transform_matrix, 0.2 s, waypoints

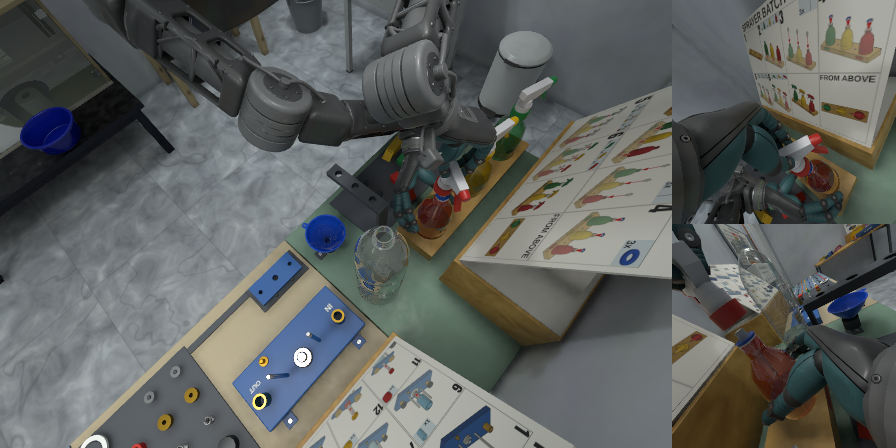R 595 -66 82, 89 -18 -42, -20 -98 0, 92, tips 15 -7 124, 21 100 125, 4 101 125, -13 101 121. L 601 -65 254, 0 0 -100, -50 -86 0, 10, tips 15 -32 124, 24 -57 126, 6 -58 125, -10 -43 56. Base. Camera 693 -392 710, -34 24 -91, 73 68 -9
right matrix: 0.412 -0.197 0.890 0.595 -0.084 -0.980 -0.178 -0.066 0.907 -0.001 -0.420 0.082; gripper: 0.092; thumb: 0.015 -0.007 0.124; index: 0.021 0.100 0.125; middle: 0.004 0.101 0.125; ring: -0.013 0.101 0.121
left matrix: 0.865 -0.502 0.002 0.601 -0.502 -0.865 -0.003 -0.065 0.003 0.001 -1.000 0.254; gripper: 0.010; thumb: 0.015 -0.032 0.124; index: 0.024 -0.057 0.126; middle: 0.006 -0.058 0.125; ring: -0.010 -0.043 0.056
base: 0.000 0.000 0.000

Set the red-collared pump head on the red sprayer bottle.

right matrix: 0.412 -0.197 0.890 0.596 -0.084 -0.980 -0.178 -0.066 0.907 -0.001 -0.420 0.082; gripper: 0.069; thumb: 0.015 0.004 0.124; index: 0.021 0.087 0.125; middle: 0.004 0.088 0.125; ring: -0.013 0.087 0.121
left matrix: 0.864 -0.503 0.002 0.601 -0.503 -0.864 -0.003 -0.065 0.003 0.001 -1.000 0.254; gripper: 0.000; thumb: 0.019 -0.055 0.116; index: 0.021 -0.042 0.120; middle: 0.006 -0.049 0.120
